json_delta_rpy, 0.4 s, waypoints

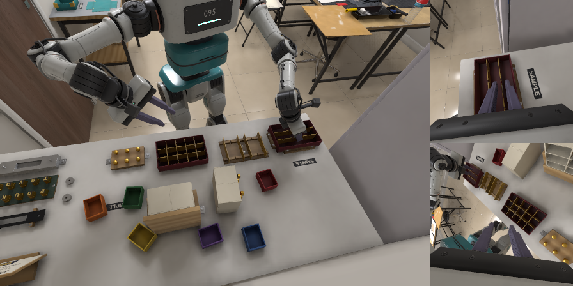R 399 -308 222, -5 57 -82, 8 -82 -57, 44. L 608 170 47, 17 47 -87, 94 -34 0, 22. Base. Camera 852 -423 744, -46 32 -83, 52 85 5

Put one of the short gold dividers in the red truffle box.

{"right": {"position": {"x": 0.1, "y": -0.1, "z": -0.2}, "rotation": {"roll": -0.3, "pitch": -0.5, "yaw": 0.3}}, "left": {"position": {"x": -2.8, "y": -14.1, "z": 31.6}, "rotation": {"roll": 0.2, "pitch": -0.4, "yaw": -13.6}}, "base": {"forward": 0.5, "left": 0.0, "turn_left": 0.0}}
